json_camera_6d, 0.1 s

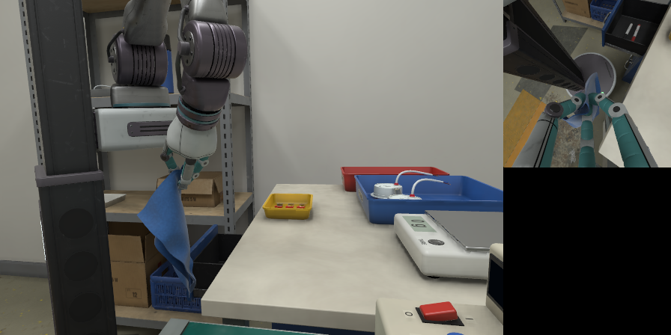R -115 19 552, -30 70 64, 89 45 -8, 1, tips 0 -8 124, 6 4 124, -5 3 124. Camera 987, -3 -99 -14
{"arm": {"position": [-0.115, 0.019, 0.552], "rotation": [0.350, -0.547, 0.761, 0.888, 0.453, -0.082], "gripper": 0.001, "thumb": [0.000, -0.008, 0.124], "index": [0.006, 0.004, 0.124], "middle": [-0.005, 0.003, 0.124]}}

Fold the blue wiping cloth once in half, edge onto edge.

{"arm": {"position": [-0.101, 0.062, 0.555], "rotation": [0.350, -0.529, 0.773, 0.881, 0.466, -0.080], "gripper": 0.050, "thumb": [0.000, 0.024, 0.098], "index": [-0.029, -0.017, 0.083], "middle": [0.032, -0.019, 0.081]}}
